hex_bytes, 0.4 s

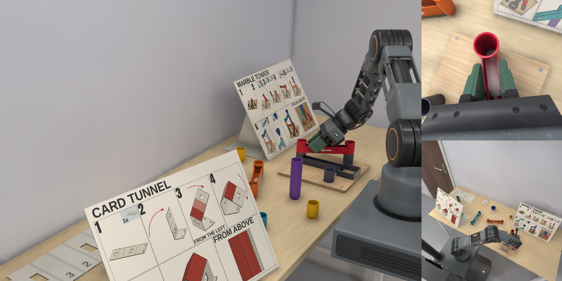R 350 690 1649, -72 70 6, 9 0 100, 24. Base. Camera 765, 0 38 93, 100 0 0

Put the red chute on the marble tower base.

7F77FF80A80B7FE8098C8800800800
